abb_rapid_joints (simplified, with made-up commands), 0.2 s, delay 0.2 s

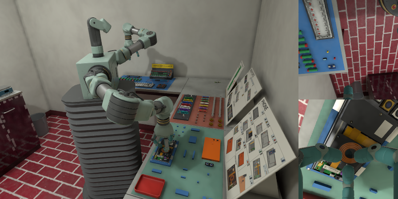R joints 100 68 -124 128 -126 81 -119, 353 -337 838, 0 0 -100, 92 -39 0, 20, tips 0 -18 132, 15 9 132, -16 9 132. L joints 109 24 63 108 22 128 86, 164 588 1123, 0 0 -100, 0 -100 0, 142, tips 0 82 147, 71 -41 147, -71 -41 147. Torso joints 349. Base. Camera 281 -1075 1450, 2 91 -42, 100 -4 -6
T_ROB_R: MoveAbsJ [100.0,68.2,-124.0,127.9,-126.1,80.6,-118.9], v10, fine, tool0;
T_ROB_R: g_MoveTo 20.1;
T_ROB_R: Set_thumb [0.0,-18.4,132.3];
T_ROB_R: Set_index [15.3,9.2,131.9];
T_ROB_R: Set_middle [-15.6,8.9,132.0];
T_ROB_L: MoveAbsJ [108.9,23.6,63.0,108.0,21.6,127.8,86.3], v10, fine, tool0;
T_ROB_L: g_MoveTo 142.1;
T_ROB_L: Set_thumb [0.0,82.0,146.6];
T_ROB_L: Set_index [71.1,-41.1,146.5];
T_ROB_L: Set_middle [-71.1,-41.0,146.5];
Set_torso [349.0];
Set_base [0.0,0.0,0.0];

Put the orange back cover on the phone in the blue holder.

T_ROB_R: MoveAbsJ [101.0,68.5,-123.8,128.3,-125.5,81.7,-119.5], v20, fine, tool0;
T_ROB_R: g_MoveTo 24.6;
T_ROB_R: Set_thumb [0.0,-22.4,132.7];
T_ROB_R: Set_index [19.6,11.7,132.3];
T_ROB_R: Set_middle [-19.4,11.3,132.3];
Set_base [0.0,0.2,0.0];
